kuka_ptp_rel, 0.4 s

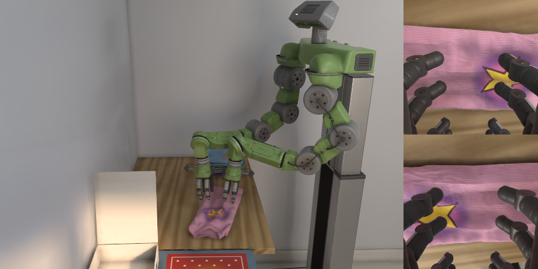R joints -23 5 48 44 139 127 -94, 496 -3 81, -10 3 -99, -30 -96 0, 57, tips 18 -36 147, 18 36 147, -18 37 146, -18 -37 147. L joints -29 -36 68 69 38 -117 -39, 390 31 81, 10 -3 -100, 30 95 0, 57, tips 19 36 147, 18 -36 147, -18 -36 147, -18 36 147. Torso joints 784. Base. Camera 632 1537 910, -7 -94 -33, -100 8 -1

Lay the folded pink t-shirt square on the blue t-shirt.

R: PTP_REL {A1 0.04, A2 1.97, A3 -4.88, A4 -0.56, A5 3.22, A6 -5.46, A7 3.00}
R: GRIP(57.3)
L: PTP_REL {A1 -0.15, A2 1.78, A3 -4.09, A4 -1.32, A5 -2.81, A6 5.28, A7 -2.56}
L: GRIP(57.2)
